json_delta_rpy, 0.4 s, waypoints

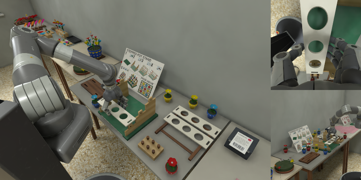R 431 -30 123, 0 -1 -100, 87 -49 0, 74, tips 0 -49 176, 30 48 178, 0 48 178, -30 49 178. Base. Camera -200 -419 856, 72 28 -63, 31 -95 -6

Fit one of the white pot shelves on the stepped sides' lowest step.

{"arm": {"position": {"x": 0.0, "y": -0.2, "z": -4.6}, "rotation": {"roll": 0.3, "pitch": -0.2, "yaw": 0.0}, "grip": 0.39, "thumb": {"thumb_x": 0.0, "thumb_y": 24.0, "thumb_z": -4.9}, "index": {"index_x": 0.0, "index_y": -14.3, "index_z": -1.8}, "middle": {"middle_x": 0.0, "middle_y": -15.3, "middle_z": -1.8}, "ring": {"ring_x": 0.0, "ring_y": -14.3, "ring_z": -1.8}}}
